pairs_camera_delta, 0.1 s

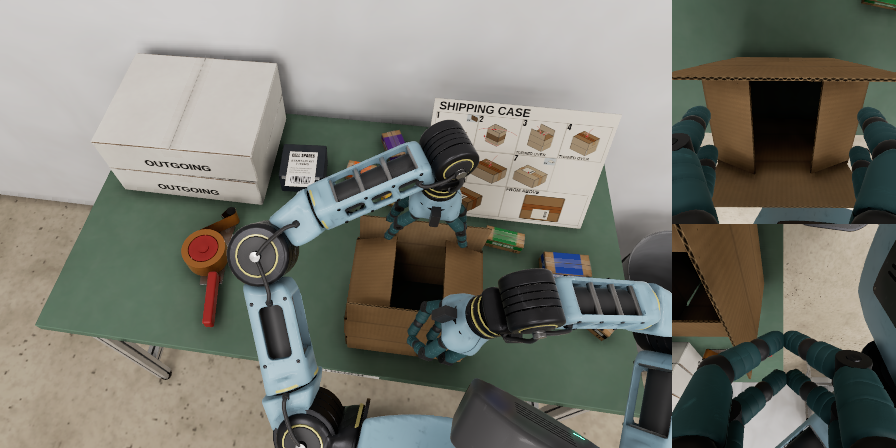R 141 182 744, -44 39 81, -14 86 -50, 0, tips 19 -6 131, 19 6 131, -19 9 131, -19 -5 130. L 165 9 844, 3 51 86, 99 11 -9, 112, tips 19 66 131, 19 -66 131, -19 -66 131, -19 66 131. Base. Camera 1062, -2 -51 -86

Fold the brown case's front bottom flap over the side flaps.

R: position x=+4 y=+2 z=-2 thumb thumb_x=+0 thumb_y=+3 thumb_z=-1 index index_x=+0 index_y=-4 index_z=-2 middle middle_x=+0 middle_y=-3 middle_z=-1 ring ring_x=+0 ring_y=+2 ring_z=-1 | L: position x=+6 y=+27 z=+42 thumb thumb_x=+0 thumb_y=-1 thumb_z=+0 index index_x=+0 index_y=+0 index_z=+0 middle middle_x=+0 middle_y=+0 middle_z=+0 ring ring_x=+0 ring_y=-1 ring_z=+0 | base forward=+0 left=+0 turn_left=+0.0
